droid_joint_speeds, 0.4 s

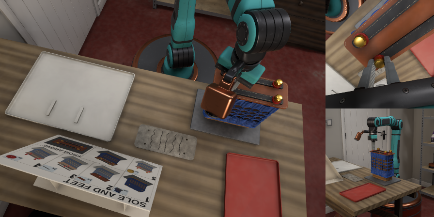R joints -14 -15 105 0 90 48, 485 106 268, 0 0 -100, 56 83 0, 21. Base. Camera 823 -95 826, -41 2 -91, -6 100 5

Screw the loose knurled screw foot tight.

[-0.01, 0.00, 0.00, -0.01, 0.00, 2.10, 1.00, 0.000, 0.000, 0.000]
